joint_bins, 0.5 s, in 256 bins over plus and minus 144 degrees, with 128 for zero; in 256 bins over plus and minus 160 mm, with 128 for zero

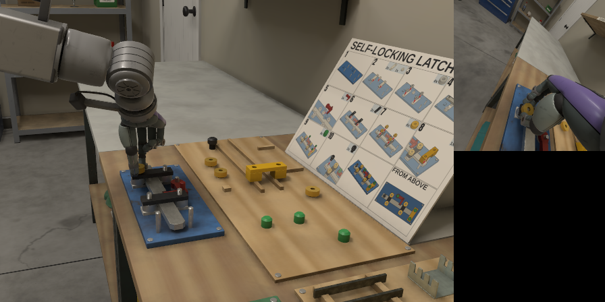R joints -58 75 106 39 -72 -91, 257 547 45, 0 0 -100, -74 68 0, 18, tips 15 31 121, 23 61 122, 5 66 123, -8 31 75, -17 31 67. Torso joints 705. Base. Camera 920 86 376, -64 68 -35, 72 69 3

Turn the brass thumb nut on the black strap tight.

128 127 110 127 135 138 6 129 135 124 128 124 127 128 124 126 128 127 123 129 127 123 128 128 128 128
